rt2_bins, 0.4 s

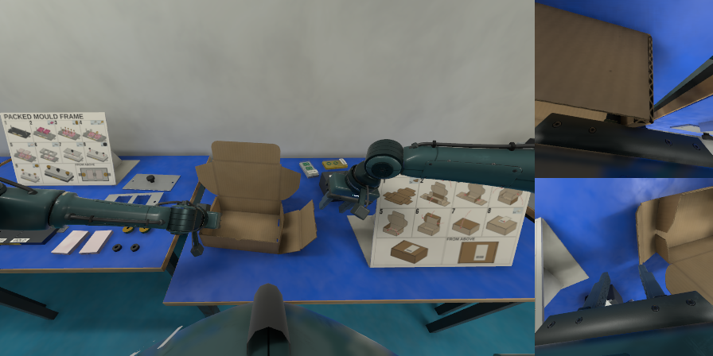R 453 -187 150, 24 19 -95, 5 98 21, 50. L 499 194 30, 60 -6 -80, 11 99 1, 9. Base. Head 0 40. Camera 112 0 545, 77 0 -64, 0 -100 0

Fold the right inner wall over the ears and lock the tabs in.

0 117 132 104 148 114 134 138 128 128 128 128 128 128 236 128 128 128 128 128
